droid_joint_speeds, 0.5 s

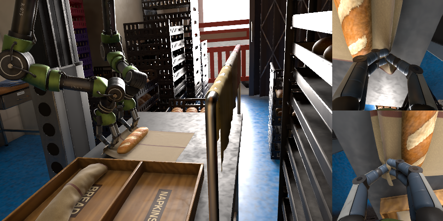R joints -27 -29 103 18 -107 30, 174 -140 33, 5 0 -100, 100 -4 5, 0, tips 0 -5 143, 12 7 146, -12 6 145. L joints -46 -21 99 26 -104 45, 177 58 34, 5 0 -100, -100 3 -5, 0, tips 0 6 143, 12 -6 145, -12 -7 145. Torso joints 812. Base. Camera 717 -1063 470, -29 91 -29, 96 28 -8

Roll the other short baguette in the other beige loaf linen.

[0.00, -0.03, 0.15, -0.06, -0.01, 0.02, 1.00, 0.000, 0.000, 0.000, 0.000, 0.000, 0.000, 0.000, 0.000, 0.000, 0.02, -0.03, 0.15, -0.08, -0.04, 0.01, 1.00, 0.000, 0.000, 0.000, 0.000, 0.000, 0.000, 0.000, 0.000, 0.000, 0.000, 0.000, 0.000, 0.000]
